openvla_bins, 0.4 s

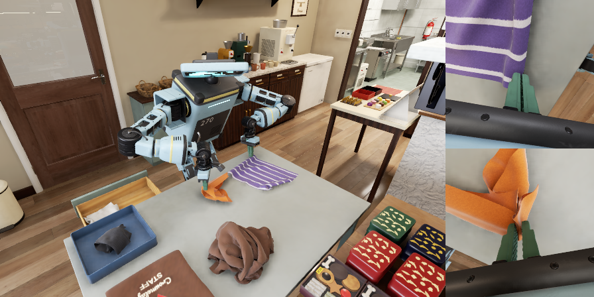R -83 185 1194, 2 83 55, -7 55 -83, 9. L 176 38 1535, 10 92 38, -72 -20 66, 1. Base. Camera 1649, 0 -86 -51

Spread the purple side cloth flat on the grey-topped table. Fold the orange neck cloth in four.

141 126 149 128 128 128 13 128 128 128 128 128 128 4 128 128 128
